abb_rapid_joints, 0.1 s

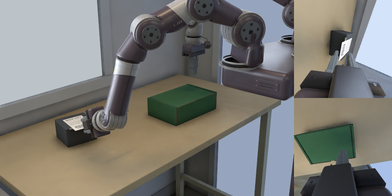R joints -16 50 -5 110 0 25 18, 451 -76 947, 0 0 -100, -4 -100 0, 0. L joints 56 60 43 61 -76 -59 108, 478 479 876, 89 -18 -43, 42 -9 90, 30. Torso joints 789. Base. Camera -543 1196 1426, 67 -66 -35, -71 -70 -3
T_ROB_R: MoveAbsJ [-15.9,49.9,-4.5,109.8,0.2,24.6,18.2], vmax, fine, tool0;
T_ROB_R: g_MoveTo 0.0;
T_ROB_L: MoveAbsJ [56.3,60.1,42.8,60.5,-76.0,-59.5,107.6], vmax, fine, tool0;
T_ROB_L: g_MoveTo 30.0;
Set_torso [789.2];
Set_base [0.0,0.0,0.0];

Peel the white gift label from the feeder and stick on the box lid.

T_ROB_L: MoveAbsJ [53.8,62.6,42.2,58.3,-72.8,-58.6,107.3], vmax, fine, tool0;
Set_base [0.0,-0.1,0.0];
